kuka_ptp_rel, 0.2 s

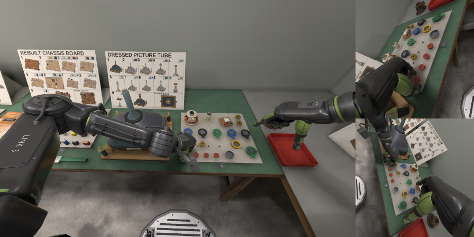R joints 53 92 -36 130 105 -65 -6, 350 -287 195, 1 0 -100, 71 71 1, 72, tips 15 -12 123, 16 105 124, 6 43 75, -10 40 66, -21 39 60. L joints 84 25 -106 123 38 -63 74, 372 -27 15, 1 0 -100, -77 64 0, 18, tips 15 -23 124, 15 -70 126, 6 -44 75, -10 -40 66, -22 -39 60. Torso joints 304. Base. Head 2 47. Camera 101 1 524, 68 2 -73, 3 -100 0

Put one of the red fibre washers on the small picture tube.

L: PTP_REL {A1 -0.11, A2 -0.13, A3 -0.01, A4 -0.22, A5 -0.07, A6 0.07, A7 -0.03}
L: GRIP(10.9)
L: SET_thumb({thumb_x -0.9, thumb_y -2.4, thumb_z 0.0})
L: SET_index({index_x 0.0, index_y 1.0, index_z 1.0})
